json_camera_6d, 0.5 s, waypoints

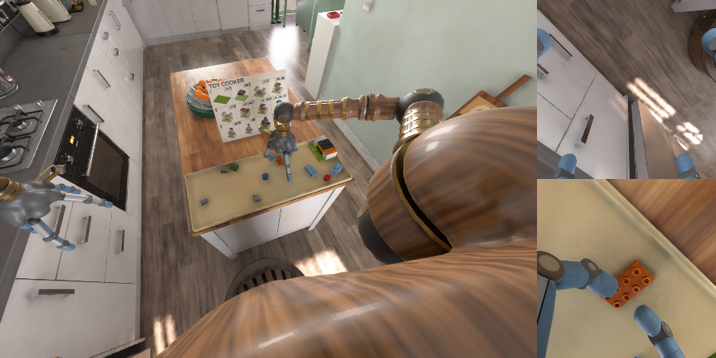R 60 -108 930, 0 52 85, 96 -24 15, 32, tips 0 -26 163, 146 0 157, 0 26 162, -145 0 159. L -684 131 624, 0 53 85, 91 -35 22, 195, tips 0 110 179, 110 0 179, 0 -110 179, -110 0 179. Camera 764, 0 -52 -85
{"right": {"position": [0.060, -0.108, 0.930], "rotation": [-0.280, -0.820, 0.500, 0.960, -0.236, 0.150], "gripper": 0.032, "thumb": [0.000, -0.026, 0.163], "index": [0.146, 0.000, 0.157], "middle": [0.000, 0.026, 0.162], "ring": [-0.145, 0.000, 0.159]}, "left": {"position": [-0.684, 0.131, 0.624], "rotation": [-0.416, -0.773, 0.478, 0.909, -0.353, 0.220], "gripper": 0.195, "thumb": [0.000, 0.110, 0.179], "index": [0.110, 0.000, 0.179], "middle": [0.000, -0.110, 0.179], "ring": [-0.110, 0.000, 0.179]}}

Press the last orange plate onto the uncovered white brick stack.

{"right": {"position": [0.060, -0.098, 0.946], "rotation": [-0.288, -0.814, 0.503, 0.957, -0.242, 0.157], "gripper": 0.032, "thumb": [0.000, -0.025, 0.163], "index": [0.145, 0.000, 0.158], "middle": [0.000, 0.026, 0.162], "ring": [-0.147, 0.000, 0.157]}, "left": {"position": [-0.683, 0.131, 0.624], "rotation": [-0.416, -0.774, 0.478, 0.909, -0.353, 0.221], "gripper": 0.195, "thumb": [0.000, 0.110, 0.179], "index": [0.110, 0.000, 0.179], "middle": [0.000, -0.110, 0.179], "ring": [-0.110, 0.000, 0.179]}}
